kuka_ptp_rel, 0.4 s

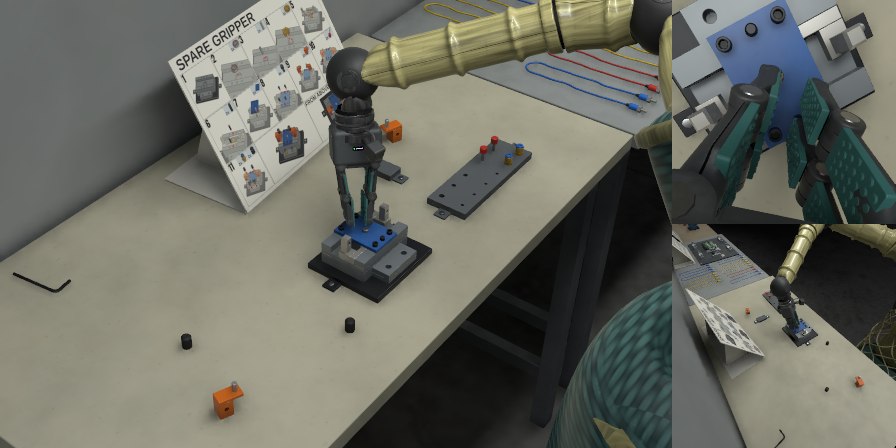R joints 117 47 49 91 -54 -75 -110, 761 -313 85, -22 19 -96, 65 76 0, 17. Torso joints 611. Base. Camera -110 747 1164, 51 -59 -63, -75 -66 0

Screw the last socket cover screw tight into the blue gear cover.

PTP_REL {A1 -0.72, A2 -0.36, A3 0.71, A4 -0.51, A5 -0.79, A6 -1.66, A7 -4.95}
GRIP(0.0)
SET_torso({t1 1.2})
